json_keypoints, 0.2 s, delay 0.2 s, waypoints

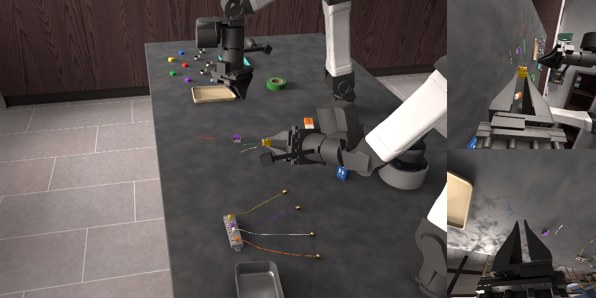R 354 -283 74, 0 11 -99, -75 66 7, 12. L 311 -19 89, 42 -81 -41, -4 -46 89, 16. Camera 460 740 599, -5 -82 -57, -100 5 1
{"right": {"points": [353.7, -296.3, 193.5, 366.1, -293.4, 73.1, 342.2, -272.3, 75.4]}, "left": {"points": [261.1, 78.0, 138.1, 310.7, -27.7, 105.2, 312.0, -11.1, 73.4]}}

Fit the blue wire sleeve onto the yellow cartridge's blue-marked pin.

{"right": {"points": [352.0, -319.7, 158.8, 367.8, -325.7, 38.9, 343.4, -305.0, 38.9]}, "left": {"points": [263.7, 79.9, 136.1, 311.4, -26.4, 103.2, 312.8, -11.6, 73.8]}}
